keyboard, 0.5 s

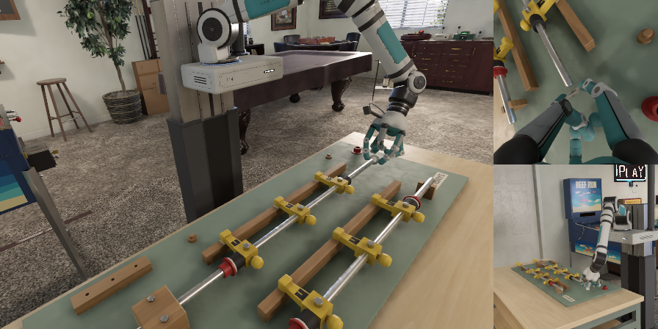R 388 400 758, -45 79 -41, 58 61 53, 39, tips 0 28 99, 21 -7 152, 16 22 109, -16 22 108, -21 -7 152. Base. Camera 452, -3 47 88, 100 6 0

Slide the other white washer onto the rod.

> a1 s1 x1
